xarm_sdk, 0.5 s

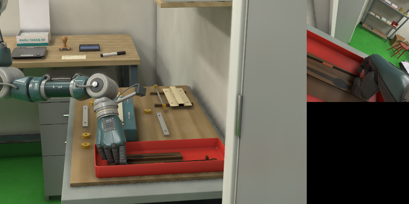R 474 -546 18, 21 0 -98, -3 -100 0, 7, tips 17 31 105, 18 61 107, 6 45 62, -10 43 56, -22 42 51. Base. Camera 415 -1785 623, 10 94 -32, 99 -11 0
arm.set_servo_cartesian([473.9, -546.0, 17.7, -179.8, -11.9, -1.5])
arm.set_gripper_position(64)
arm.move_thumb(17.2, 30.6, 104.6)
arm.move_index(18.2, 60.7, 107.3)
arm.move_middle(6.1, 44.8, 62.4)
arm.move_ring(-10.1, 43.0, 55.9)
arm.move_little(-22.1, 42.0, 51.0)
base.move(0.0, 0.0, 0.0)

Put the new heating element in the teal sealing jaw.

arm.set_servo_cartesian([483.2, -511.4, 51.9, -180.9, -10.9, 3.9])
arm.set_gripper_position(0)
arm.move_thumb(18.1, 35.5, 104.6)
arm.move_index(18.7, 56.4, 105.3)
arm.move_middle(6.1, 43.9, 73.2)
arm.move_ring(-10.0, 40.4, 64.9)
arm.move_little(-20.9, 38.9, 59.0)
base.move(0.1, 0.1, 0.0)
